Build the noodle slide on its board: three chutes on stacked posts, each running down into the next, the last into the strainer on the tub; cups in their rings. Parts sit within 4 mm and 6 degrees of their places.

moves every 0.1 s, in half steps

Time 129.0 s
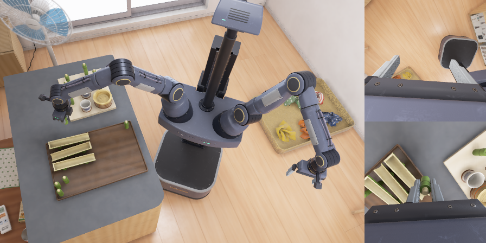C560 R390844438490599501518500598021e466749441 L669814358500600500404500529110e645730427

R478502615502502500500
R478502617
R478502613
R480500613
R480500617500502500500e473520537
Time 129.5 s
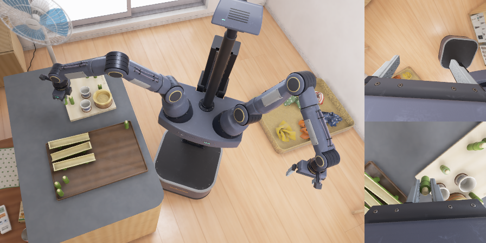C560 R384844468490599502519500598021e460751452 L669814357500600500404500529110e645730427

R478502617e471526537
R478504613
R480502615500502502500
R480502613
R480502615
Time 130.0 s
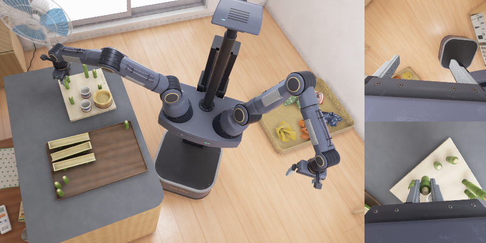C560 R379846498490599502520500598021e452759464 L669814358500600500404500529110e645730427

R480502609
R480502605
R487512576
R492520548
R497516520
